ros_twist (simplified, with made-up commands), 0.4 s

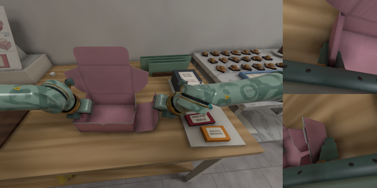R 516 -126 840, 52 29 -80, -14 -90 -42, 0. L 564 174 819, 44 -6 -90, -15 -99 -1, 9. Base. Head -8 44. Camera 225 -21 1221, 71 -10 -69, -14 -99 -1

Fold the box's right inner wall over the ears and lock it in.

right_twist: {linear: {x: 0.002, y: 0.032, z: 0.056}, angular: {x: 0.05, y: 0.00, z: -0.01}}
right_gripper: {position: 0.000}
left_twist: {linear: {x: 0.000, y: 0.001, z: 0.000}, angular: {x: 0.00, y: 0.00, z: 0.00}}
left_gripper: {position: 0.000}
cmd_vel: {linear: {x: 0.000, y: 0.000}, angular: {z: 0.000}}
head: {pan: 0.00, tilt: 0.00}
